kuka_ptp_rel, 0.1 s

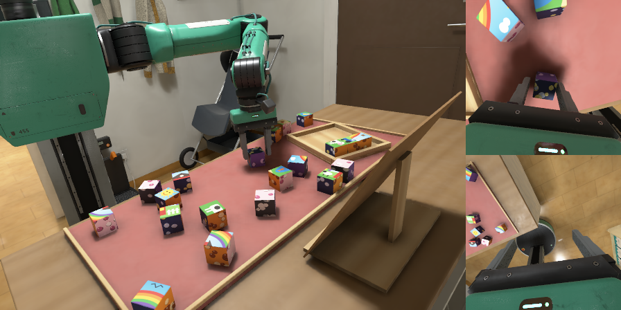R joints 115 45 -89 107 -67 102 -115, 516 -199 330, 0 0 -100, 0 -100 0, 110. L joints 102 90 -115 125 81 -78 21, 408 452 44, 3 0 -100, -27 -96 -1, 52. Torso joints 589. Base. Camera 1077 72 385, -83 38 -41, 46 88 -11

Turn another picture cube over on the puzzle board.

; hold
